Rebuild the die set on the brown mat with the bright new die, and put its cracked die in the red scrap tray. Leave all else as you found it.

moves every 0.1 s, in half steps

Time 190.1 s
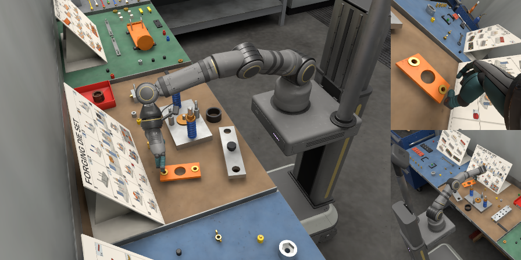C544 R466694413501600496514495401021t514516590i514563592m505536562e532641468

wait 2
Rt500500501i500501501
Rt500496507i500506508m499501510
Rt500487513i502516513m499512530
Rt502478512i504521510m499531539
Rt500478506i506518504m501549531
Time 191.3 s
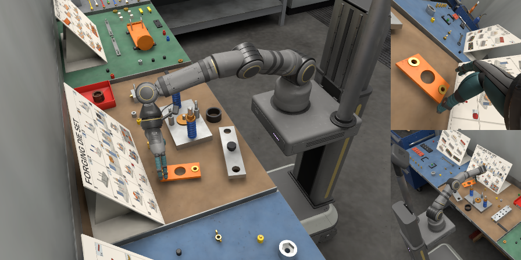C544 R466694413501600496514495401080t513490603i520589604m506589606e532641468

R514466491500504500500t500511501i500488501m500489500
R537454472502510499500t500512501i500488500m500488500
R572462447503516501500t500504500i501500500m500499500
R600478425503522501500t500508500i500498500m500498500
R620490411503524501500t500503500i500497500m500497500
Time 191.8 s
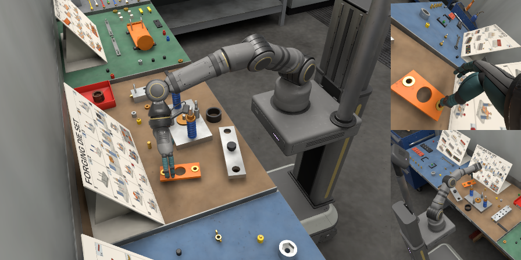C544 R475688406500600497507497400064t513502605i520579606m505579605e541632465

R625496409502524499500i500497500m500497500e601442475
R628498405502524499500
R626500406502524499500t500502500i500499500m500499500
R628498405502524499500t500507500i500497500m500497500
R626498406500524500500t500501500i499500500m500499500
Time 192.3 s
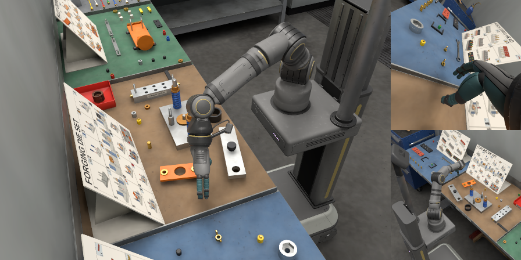C544 R500687386500600498489498401055t513507605i520574605m505575605e560622460

R626498406500524500500t500498500i500501500
R626498406500524500500i500501500e581506469
R626498406502524499500
R628498405502524499500
R626500406502524499500
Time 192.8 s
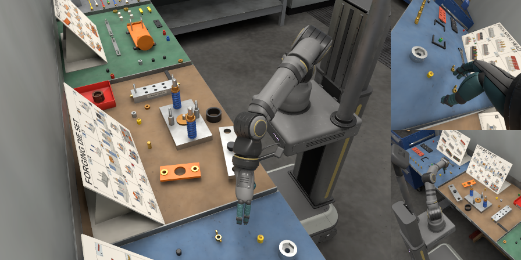C544 R526687366500600499472499404057t513505605i520575605m505575605e576623454

R621500409500524500500
R614500414500522500500
R595508429500520500500
R568522451500514500500
R538528473500510500500
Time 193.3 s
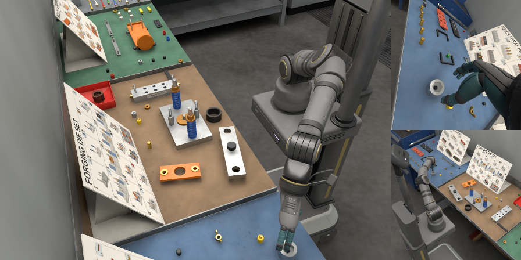C544 R547689350500600500458500409057t513505605i520575605m505575605e587633446

R516522488
hold
hold
hold
hold
R497502503500486500500
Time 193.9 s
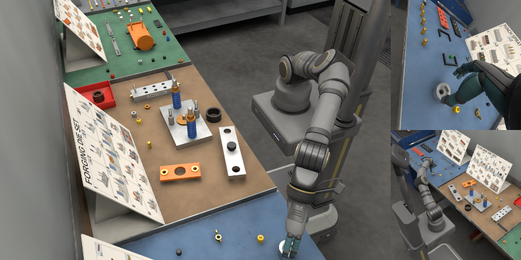C544 R550691348500600500457500410057t513505605i520575605m505575605e589636445

R495508504500470500500
R495512504500458500500
R493514503500454500500
R495518503499458498500e463500497
R495526503499466498500
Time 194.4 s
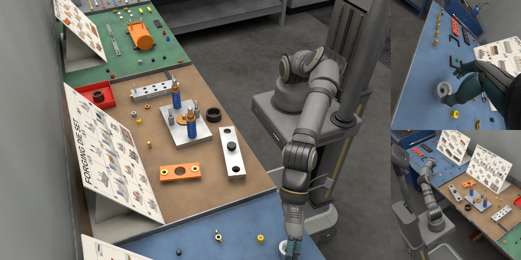C544 R549694348500600500480500402057t513505605i520575605m505575605e582634445

R496538502499478498500
R496548502
R498548501
R499540503t500502500i500498500m500497500
Rt500504500i500496500m500495500
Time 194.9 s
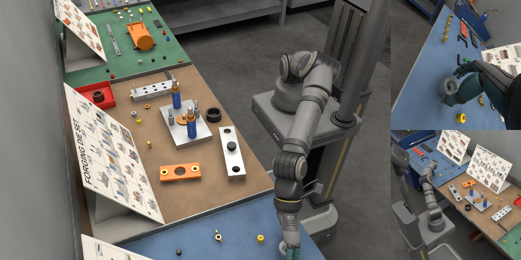C544 R549703348500600500490500401056t513505605i520574605m505574605e579636444

R499510503i500496500m500495500
R498502501t500504500i500496500m500495500
Rt500503500i500496500m500495500
Rt500504500i500495500m500495500
Rt500504500i500495500m500495500
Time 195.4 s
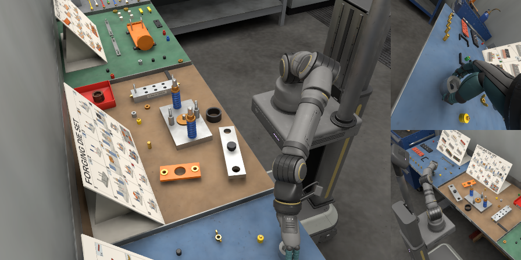C544 R549704348500600500490500401044t513510605i520568605m505566605e579637444

Rt500499500i500495500m500495500
R498498501500498500500i500495500m500495500
Ri500495500m500500499
R499498503500500500500i500494500
Rt500501500i500499500m500499500
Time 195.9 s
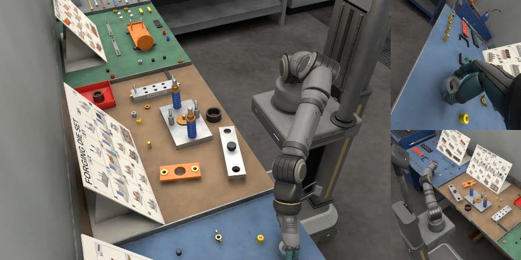C544 R549704348500600500490500400041t513509605i520561606m505563605e579637444

Rt500507499i500497499m500496499
Rt500512499i499495499m500493499
Rt500510499m500495499
Rt500511499i499494499m500494499
Rt501513498i499494498m500494498
R498486501t501515498i499493498m500493498
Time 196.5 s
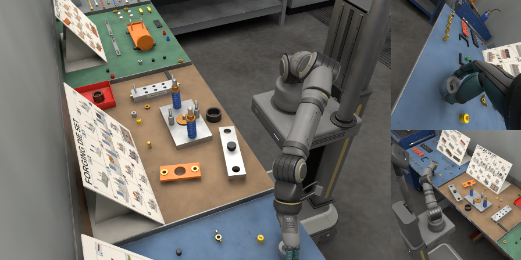C544 R549704348500600500490500401037t513511604i520560605m506561605e579636444

R498460501t501517498i499491498m499491498
R498432501
R499410503t501519497i499490498m500490497
R499388503500502500500t501521496i499490498m500490497
R498368505t501522496i499490498m500489497
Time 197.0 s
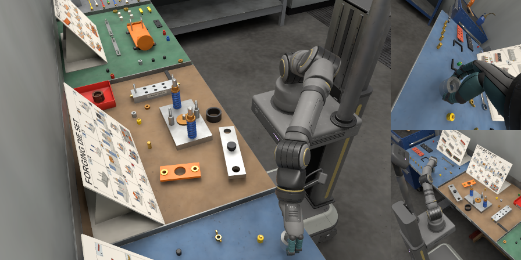C544 R549689348500600500489500401036t513511605i520559605m505561605e580633446

R489354518500504500500
R475354545500506500500m500489496
R456374576500508500500e503436554
R438408608500508500500e508424574
R426446629500510500500
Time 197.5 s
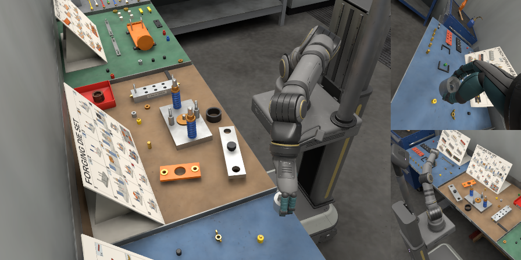C544 R542665360500600500485500401036t513511605i520559605m506560605e580623454

R418474642500510500500
R416490647502510499500
R417498649502508499500
R415500650502508499500
R415500650502508499500
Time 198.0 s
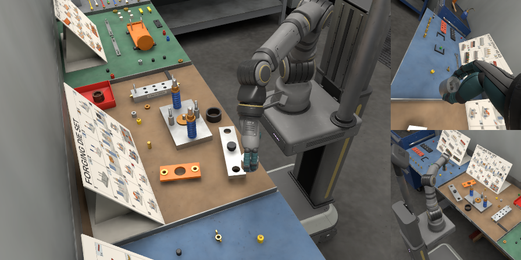C544 R526663390500600499479499402036t513511605i520559605m506560605e578609475

R415500650502510499500
R415500650502510499500
R415500650502510499500
R415500650503508501500
R414500648501508502500
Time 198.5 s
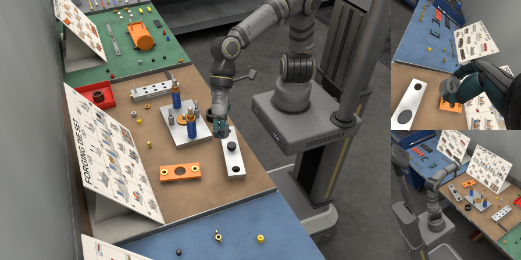C544 R509663420500600500472500404036t513511605i520559605m506560605e575605492

R414498648501508502500
R414498648500510500500
R414498648502510499500
R416502647502510499500
R416506647502510499500e478506453
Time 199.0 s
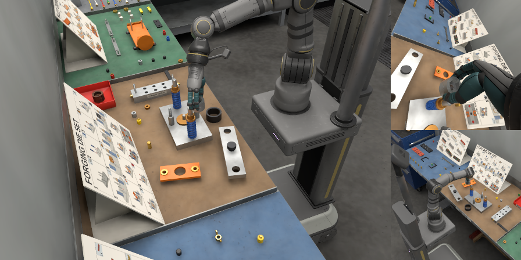C544 R493663450500600500466500406036t513511605i520559605m506560605e573605498

R421526638500510500500
R428556624501510502500
R443588599501508502500
R461614567
R478616539500504500500
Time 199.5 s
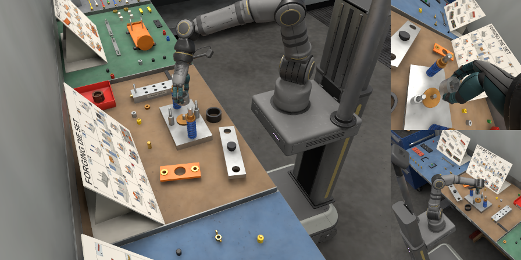C544 R481678472500600500461500408036t513511605i520559605m506560605e563608485

R492600515500504500500e460524466
R498570505
R501538502
hold
hold
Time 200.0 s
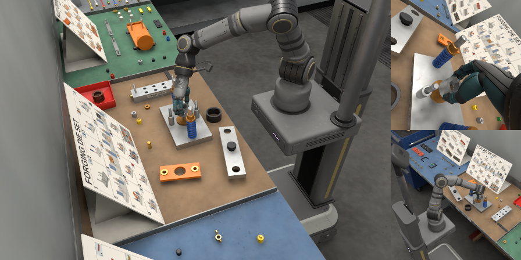C544 R480690473500600500460500409036t513511605i520559605m506560605e558612480

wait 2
R500500500
R499504498
R499508498
R499510498
R500512500
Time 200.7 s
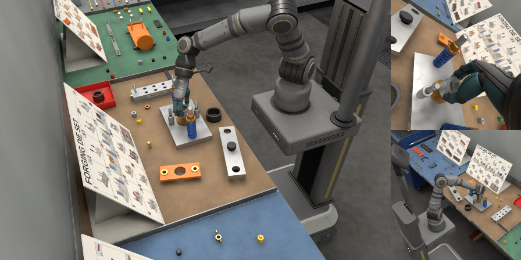C544 R480691472500600500460500409036t513511605i520559605m506560605e557612480

R500512500
R500512500
R500512500
R498512501
R499512503t502522496m499489496
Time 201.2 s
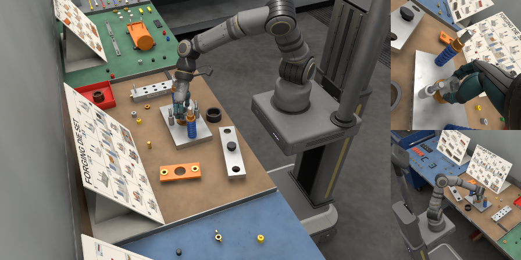C544 R481694472500600500460500409036t513511605i520559605m506560605e556613479

R499512503
R501512502
R500510500
hold
hold
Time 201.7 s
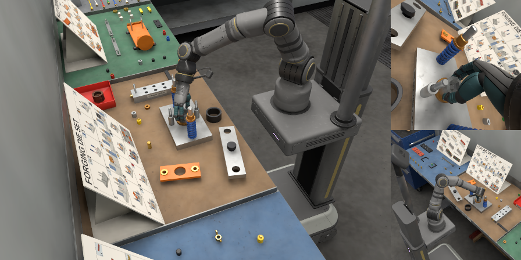C544 R481696472500600500460500409036t514511605i520559605m505560605e555613479

hold
R498498501
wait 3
R500502500t500514498i500494499m500493498
R500504500t500502500i500499500m500499500
Rt500499500i500501500m500501500
Rt500499500i500502500m500501500
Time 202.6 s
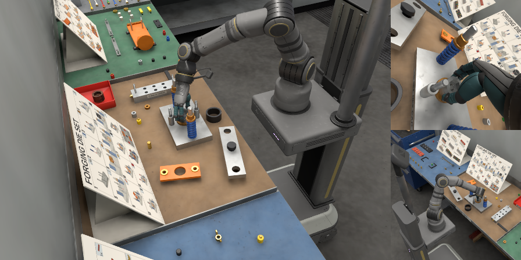C544 R481696472500600500460500409039t514509605i520560606m505561605e555613479

Rt500499500i500502500m500502500
R498498501i500501500m500501500
R498478501t500496500i500506500m500506500
R503458503500498500500t499491500i500513500m500512500
R525448511500484500500t499487500i500518500m500517500
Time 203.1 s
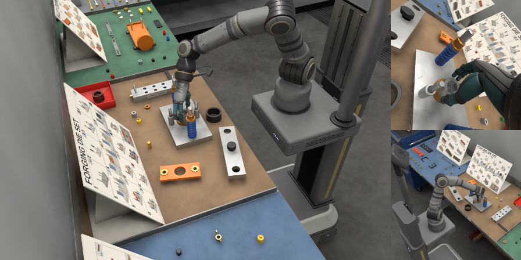C544 R481693472500600500460500408055t514502605i520570606m505571606e556613480

R554452521500470500500t499490500i500514500m500514500
R586468533500454500500t499497499
R607484541500444500500m501503500
R612496543501442497500
R604502538501446497500
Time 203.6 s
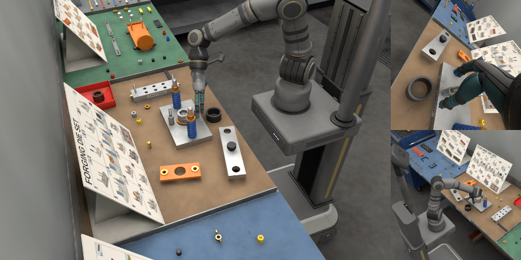C544 R499688479499600500491500400071t513497604i520581606m506582606e566607491

R577514528501458497500
R550524518499470498500
R527524510499482498500
hold
hold
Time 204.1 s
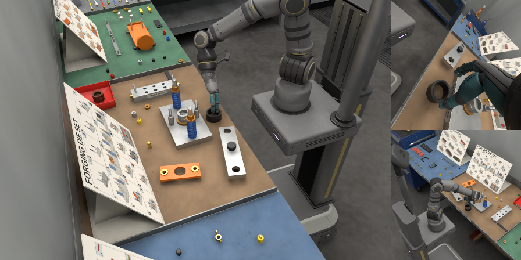C544 R507691482500600499509499400072t513497604i520581606m506582606e569605495

hold
hold
R499522503e486506475
R499544503e473512460
R501562502e461516450
R501562502e460518457
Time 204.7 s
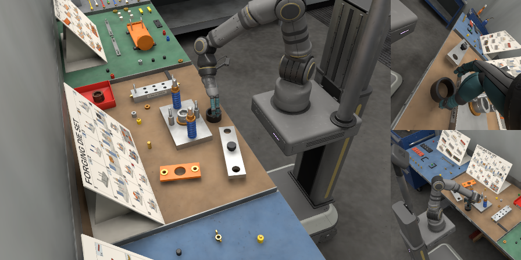C544 R508698482500600499509499400072t513497604i520581606m506582606e565607490

R501552502
R501540502t500505501i500499500m500498500
R498524501t500507501i500497500m500496500
Rt500506500
Ri500497500m500496500
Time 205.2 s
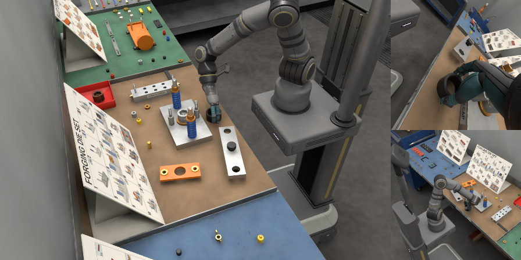C544 R508704482500600500509500400062t513503605i520578606m506578606e559610485

Rt500503500i500497500m500495500
Rt500499500
Rt500499500i500497500m500495500
Rm500495500
Ri500497500m500495500
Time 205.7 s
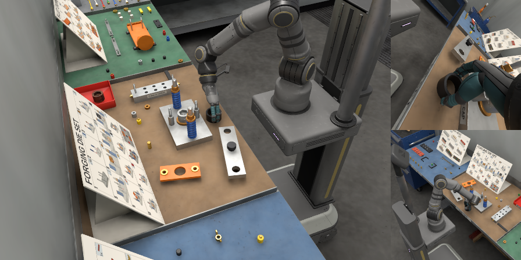C544 R508704482500600500509500400057t513502604i520574606m506571606e559610485

Ri500497500m500495500
Rm500500499
Ri500497499
Ri500497500m500501500
Ri500496500
Ri500495500
Rt500501500i500500499
Rt500509500i499497499m500496499
R498486501t501518499i499494499m500492498
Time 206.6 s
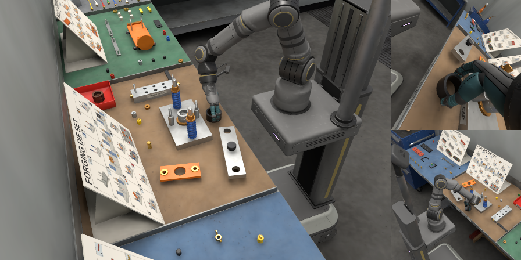C544 R508704482500600500509500400054t513503604i520569605m506570605e559610485

R498460501t501523499i499490500m499490498
R500432500
R500412500500502500500t501522498i499487499m500488498
R497390499500506500500
R490370498500512500500
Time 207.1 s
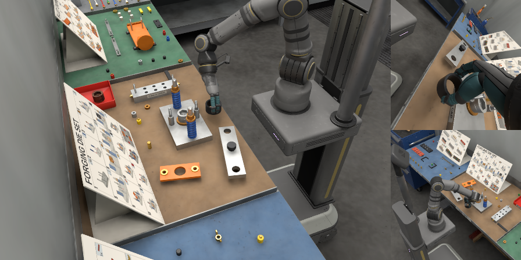C544 R508692482500600500508500400050t513505605i520568606m505569605e568606495

R469362490500524500500
R436370481500538500500
R403406466500554500500
R375458454500564500500
R376516452500562500500
